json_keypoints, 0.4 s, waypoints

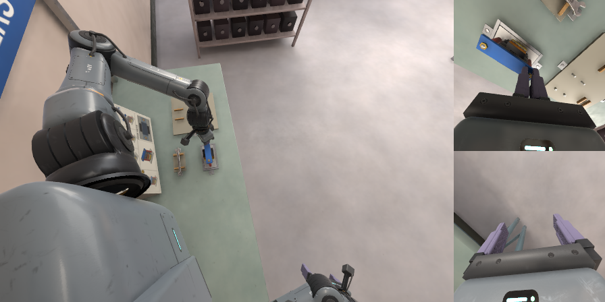R 398 -279 52, 18 15 -97, 68 -73 1, 94. L 255 392 98, 0 0 -100, -14 99 0, 9. Base. Head 62 69. Camera 186 50 833, 17 32 -93, 88 -47 0
{"right": {"points": [376.8, -296.8, 169.1, 359.0, -237.7, 51.5, 436.9, -321.0, 53.1]}, "left": {"points": [255.8, 392.6, 218.4, 253.3, 406.9, 98.4, 257.4, 377.9, 98.5]}, "base": [0.0, 0.0, 0.000], "head": [1.084, 1.199]}

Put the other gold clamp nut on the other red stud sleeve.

{"right": {"points": [377.0, -296.9, 169.0, 359.3, -237.8, 51.3, 437.1, -321.1, 53.0]}, "left": {"points": [255.5, 395.2, 218.4, 264.7, 404.7, 98.4, 246.9, 385.0, 98.4]}, "head": [1.082, 1.199]}
